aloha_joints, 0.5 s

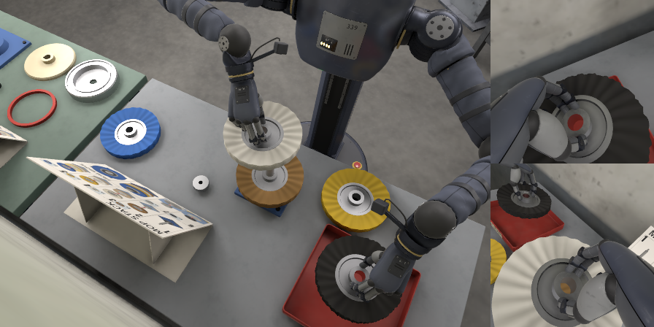R joints 112 48 -99 121 85 -54 62, 474 -61 271, -12 27 -96, 92 39 0, 37, tips 15 21 124, 24 73 125, 7 73 126, -10 43 56, -22 42 51. L joints 61 51 -51 85 64 -64 36, 658 294 152, 2 -29 -96, -100 -7 0, 37, tips 15 -20 124, 23 -72 125, 5 -73 125, -10 -42 56, -22 -42 51. Torso joints 667. Base. Camera 948 176 994, -44 -27 -86, -48 88 -3
[1.064, 0.893, -0.895, 1.490, 1.124, -1.109, 0.629, 0.39, 0.015, -0.020, 0.124, 0.023, -0.072, 0.125, 0.005, -0.073, 0.125, -0.010, -0.042, 0.056, -0.022, -0.042, 0.051, 1.960, 0.834, -1.727, 2.111, 1.486, -0.950, 1.076, 0.39, 0.015, 0.021, 0.124, 0.024, 0.073, 0.125, 0.007, 0.073, 0.126, -0.010, 0.043, 0.056, -0.022, 0.042, 0.051, 0.667, 0.000, 0.000, 0.000]

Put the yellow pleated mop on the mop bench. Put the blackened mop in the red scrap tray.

[0.977, 0.882, -0.912, 1.456, 1.041, -1.010, 0.687, 0.23, 0.018, -0.054, 0.113, 0.022, -0.056, 0.121, 0.005, -0.056, 0.120, -0.011, -0.042, 0.056, -0.022, -0.042, 0.051, 1.924, 0.746, -1.732, 2.076, 1.439, -0.917, 1.104, 0.23, 0.019, 0.054, 0.113, 0.022, 0.056, 0.121, 0.006, 0.056, 0.120, -0.010, 0.044, 0.055, -0.021, 0.041, 0.052, 0.667, 0.000, 0.000, 0.000]
